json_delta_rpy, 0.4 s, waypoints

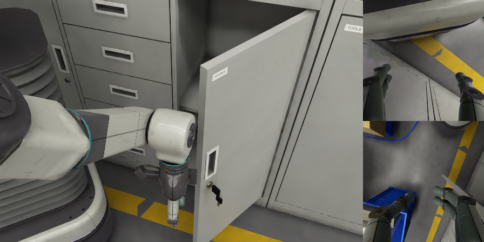R 361 -485 553, -4 -9 -99, 50 86 -10, 38, tips 0 -28 145, 12 27 147, -12 27 147. L 8 330 260, 0 0 -100, -98 21 0, 126, tips 0 75 146, 12 -74 147, -12 -74 147. Camera 207 -847 1223, 30 65 -70, 90 -43 0

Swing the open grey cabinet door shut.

{"right": {"position": {"x": 96.9, "y": -35.8, "z": -0.2}, "rotation": {"roll": 14.8, "pitch": 0.6, "yaw": -21.7}, "thumb": {"thumb_x": 0.0, "thumb_y": -0.3, "thumb_z": 0.1}, "index": {"index_x": 0.0, "index_y": 0.1, "index_z": -0.3}, "middle": {"middle_x": 0.0, "middle_y": 0.1, "middle_z": -0.3}}, "left": {"position": {"x": -0.7, "y": 0.2, "z": -1.0}, "rotation": {"roll": -0.2, "pitch": -0.1, "yaw": 0.0}}}
